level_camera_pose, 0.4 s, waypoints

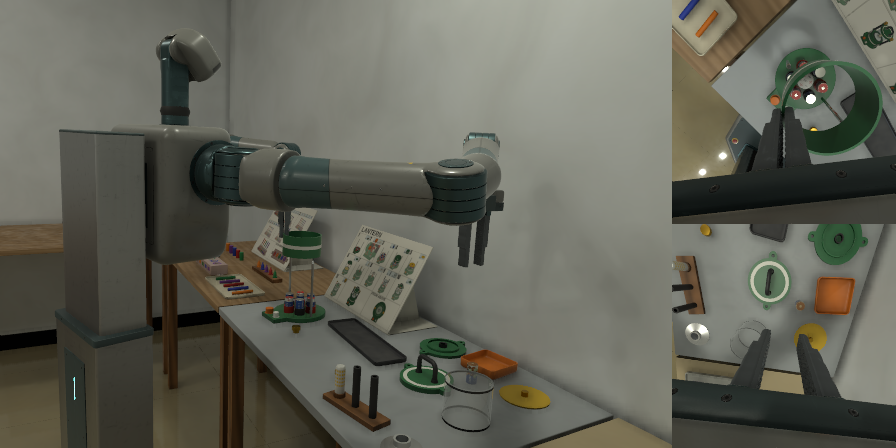R 327 270 1207, 0 100 0, 87 0 50, 37. L -155 318 1698, -1 100 -1, 100 1 -6, 4. Base. Camera 1348, 1 16 99, 100 -4 0
R582568552500600500587500550037 L461580675499600499600501494004 B500500500

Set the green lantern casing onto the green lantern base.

L461614675499600499600500494000
